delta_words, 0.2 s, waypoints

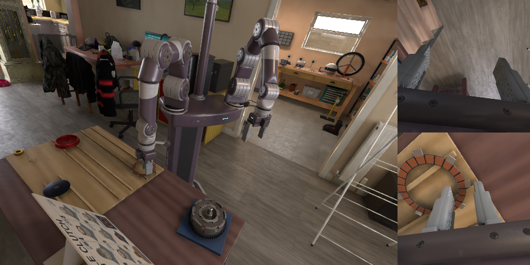R -148 608 636, 2 100 -1, 53 -2 -85, 31. L 325 427 738, 0 100 0, 89 0 46, 94. Base. Camera 665, 8 51 86, 99 -15 0

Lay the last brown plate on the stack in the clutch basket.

R down 2 tipaway 0 L right 0 B500500500
